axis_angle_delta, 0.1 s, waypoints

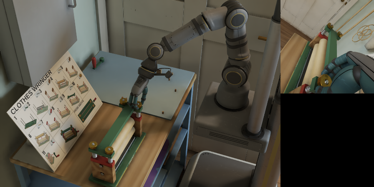R 370 292 188, 0 1 -100, 37 93 1, 22, tips 12 23 104, 18 56 105, 3 58 106. Base. Camera -83 1377 1249, 29 -70 -65, -93 -37 -1

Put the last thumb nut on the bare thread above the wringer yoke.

position: 0.1 0.2 0.0; rotation: 0.01 -0.01 -1.00 32.9; gripper: 0.7; thumb: 0.2 1.2 -0.3; index: -0.1 -0.7 -0.1; middle: 0.0 -0.6 -0.1
base: 0.0 0.0 0.0
